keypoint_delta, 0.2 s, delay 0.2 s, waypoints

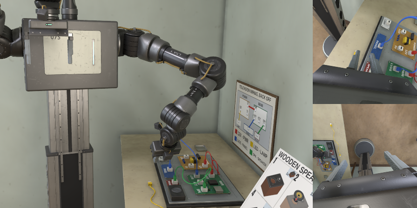R -327 96 1060, 0 100 0, -94 0 -35, 110. L 27 516 1328, -21 74 64, 95 -1 33, 30. Base. Camera 640, 0 21 98, 100 -2 0

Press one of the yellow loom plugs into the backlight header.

R500500500500500500500500500 L455550499520492506516490520 B499500500
